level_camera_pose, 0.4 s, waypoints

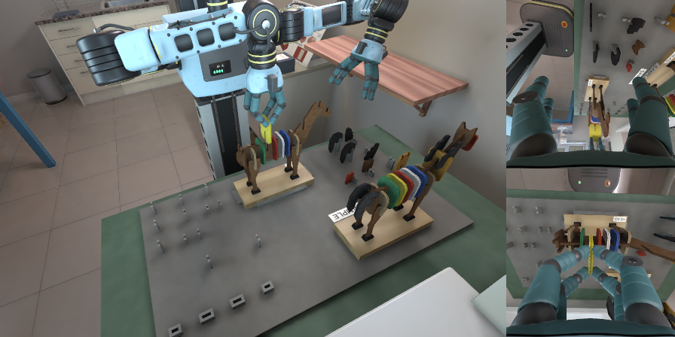R 6 352 561, 0 100 0, 90 0 44, 0, tips 19 -6 129, 19 8 130, -19 7 130, -19 -8 130. L 275 383 756, -36 91 -22, 53 0 -85, 112, tips 19 66 131, 19 -66 131, -19 -66 131, -19 66 131. Base. Camera 1419, -5 68 73, 100 7 0
R501588390500600500590500544000t500500500i500500500m500500500r500500500 L569596439464591478553500415112t500500500i500500500m500500500r500500500 B500500500

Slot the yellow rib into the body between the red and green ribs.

R501591390501600501590499544000t500526483i500459463m500459464r500541464
